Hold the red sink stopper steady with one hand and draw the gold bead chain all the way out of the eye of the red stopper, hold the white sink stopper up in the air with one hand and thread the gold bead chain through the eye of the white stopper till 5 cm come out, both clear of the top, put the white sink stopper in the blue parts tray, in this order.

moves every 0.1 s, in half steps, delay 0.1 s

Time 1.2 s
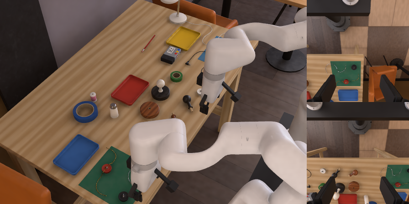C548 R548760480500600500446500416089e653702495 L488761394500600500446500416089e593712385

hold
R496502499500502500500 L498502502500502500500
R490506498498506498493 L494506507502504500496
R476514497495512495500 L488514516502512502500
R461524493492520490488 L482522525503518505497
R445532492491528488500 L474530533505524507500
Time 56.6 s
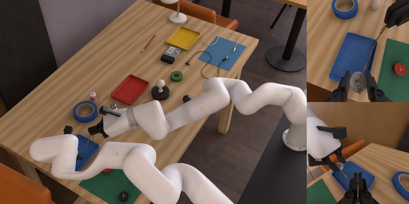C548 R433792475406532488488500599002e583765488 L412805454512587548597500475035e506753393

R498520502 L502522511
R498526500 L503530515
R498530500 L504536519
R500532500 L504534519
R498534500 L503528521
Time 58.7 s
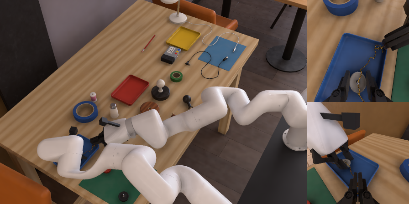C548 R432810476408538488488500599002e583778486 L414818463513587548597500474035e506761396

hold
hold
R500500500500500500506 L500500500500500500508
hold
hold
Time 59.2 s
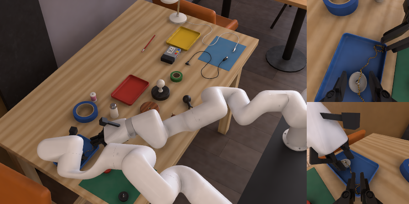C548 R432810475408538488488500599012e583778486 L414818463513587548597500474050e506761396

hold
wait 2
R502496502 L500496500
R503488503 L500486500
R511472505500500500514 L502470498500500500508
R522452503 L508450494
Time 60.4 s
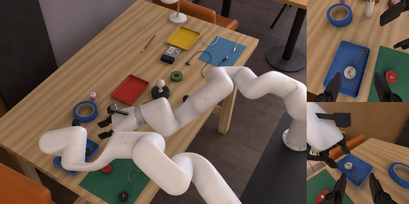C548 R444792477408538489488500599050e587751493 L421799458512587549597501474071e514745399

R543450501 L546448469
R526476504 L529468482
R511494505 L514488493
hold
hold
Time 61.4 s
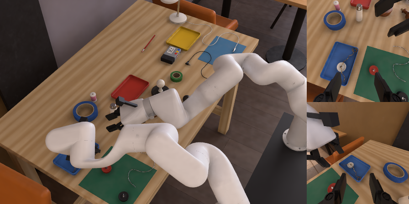C548 R451783477409539489488500599050e594736497 L429790452513587548597500474071e525732399

hold
hold
hold
hold
hold
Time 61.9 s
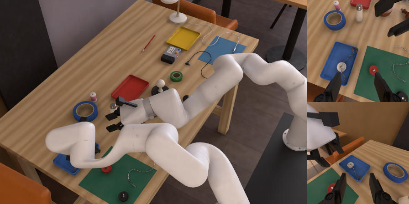C548 R451783477409539489488500599050e594736497 L429790452513587548597500474071e525732399

done
